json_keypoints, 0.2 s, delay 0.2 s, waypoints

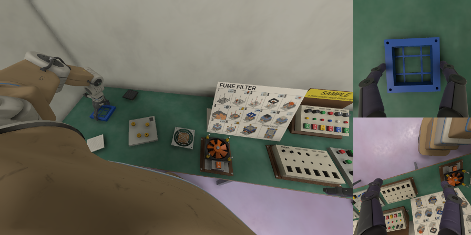R 271 -363 313, 0 0 -100, 0 100 0, 126, tips 0 -74 146, 0 74 147. L 275 706 21, -9 33 -94, 97 26 0, 117, tips 0 69 146, 0 -65 146. Base. Head 28 55. Camera 79 35 649, 50 27 -82, 47 -88 0
{"right": {"points": [270.6, -363.3, 432.6, 270.8, -436.1, 312.4, 270.7, -290.0, 312.8], "thumb": [0.0, -74.4, 146.1], "index": [0.0, 73.7, 146.7]}, "left": {"points": [285.6, 666.8, 133.8, 341.2, 723.9, 20.9, 208.7, 688.9, 21.1], "thumb": [0.0, 68.6, 146.3], "index": [0.0, -65.0, 146.4]}, "base": [0.0, 0.0, 0.000], "head": [0.490, 0.959]}

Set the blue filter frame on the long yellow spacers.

{"right": {"points": [270.7, -363.1, 432.5, 270.7, -436.4, 312.6, 270.6, -290.3, 312.3], "index": [0.0, 73.6, 146.8]}, "left": {"points": [285.6, 667.7, 133.4, 332.3, 722.2, 20.4, 217.6, 691.6, 20.5], "thumb": [0.0, 41.6, 149.2], "index": [0.0, -24.5, 147.2]}, "base": [-0.2, 0.5, 0.000], "head": [0.481, 0.951]}
